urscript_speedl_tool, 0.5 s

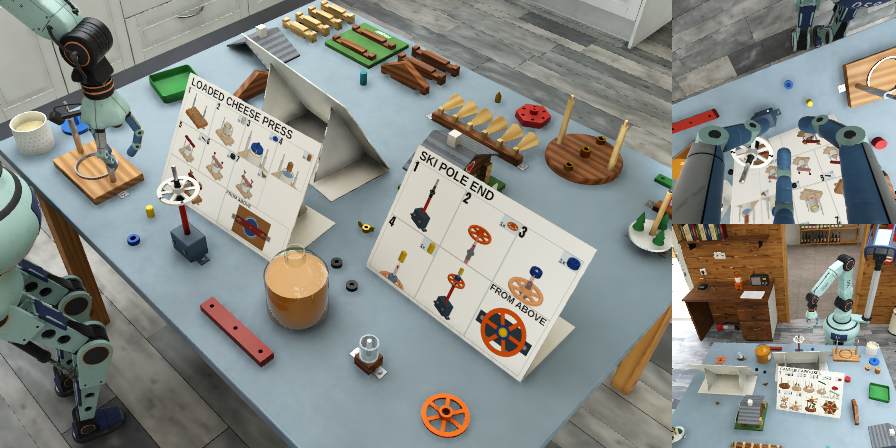R -455 904 1135, 0 100 -1, 10 1 100, 39, tips 0 -27 146, 24 13 147, -24 14 147. Base. Camera 1169, 0 70 72, 100 0 0

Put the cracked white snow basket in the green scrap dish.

speedl(in_tool([-0.187, -0.021, -0.043, 0.00, 0.00, -0.46]), a=5)
rq_move(184)
set_thumb([0.000, 0.000, 0.000])
set_index([0.000, 0.000, 0.000])
set_middle([0.000, 0.000, 0.000])
set_base([0.000, 0.000, 0.000])
